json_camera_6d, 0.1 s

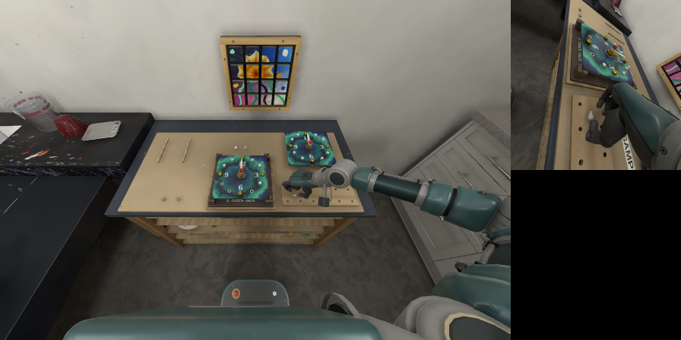R 160 95 685, 1 58 81, -88 -38 28, 15, tips 17 26 106, 17 68 107, 6 43 74, -10 40 66, -21 39 59. Base. Head 0 54. Camera 1454, 0 -59 -81
{"arm": {"position": [0.160, 0.095, 0.685], "rotation": [-0.476, 0.717, -0.509, -0.879, -0.383, 0.283], "gripper": 0.015, "thumb": [0.017, 0.026, 0.106], "index": [0.017, 0.068, 0.107], "middle": [0.006, 0.043, 0.074], "ring": [-0.010, 0.040, 0.066], "little": [-0.021, 0.039, 0.059]}, "base": [0.000, 0.000, 0.000], "head": [-0.001, 0.941]}

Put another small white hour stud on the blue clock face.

{"arm": {"position": [0.159, 0.096, 0.684], "rotation": [-0.706, 0.575, -0.413, -0.708, -0.574, 0.412], "gripper": 0.016, "thumb": [0.017, 0.025, 0.107], "index": [0.017, 0.068, 0.108], "middle": [0.006, 0.043, 0.075], "ring": [-0.010, 0.040, 0.067], "little": [-0.021, 0.039, 0.059]}, "base": [0.000, 0.000, 0.000], "head": [0.000, 0.941]}
